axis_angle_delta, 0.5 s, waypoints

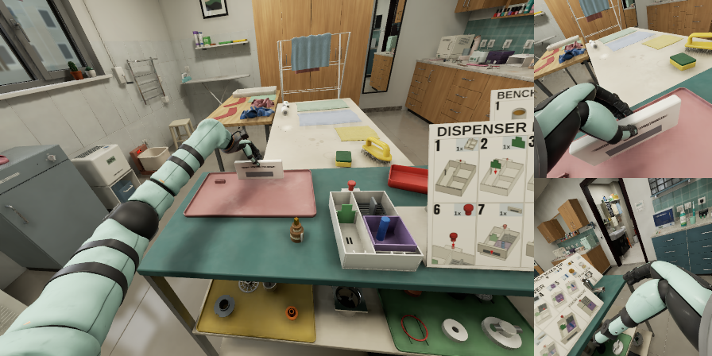R 297 -468 293, 83 39 -38, 42 -91 -1, 81, tips 13 -10 103, 18 89 104, 3 90 105. L 734 355 100, 15 -46 -88, -95 -31 0, 12, tips 12 -26 104, 20 -50 105, 5 -51 105. Base. Head 25 21. Camera 208 40 436, 73 40 -55, 42 -90 -10

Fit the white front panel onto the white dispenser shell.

right position: 0.0 0.0 0.0; rotation: -0.21 -0.98 0.06 0.1
left position: -7.5 -13.1 5.2; rotation: 0.30 0.45 0.84 1.1; gripper: 0.0; thumb: 0.1 -1.1 -0.3; index: -0.1 0.7 -0.2; middle: -0.1 0.4 -0.2
head: -0.1 0.0
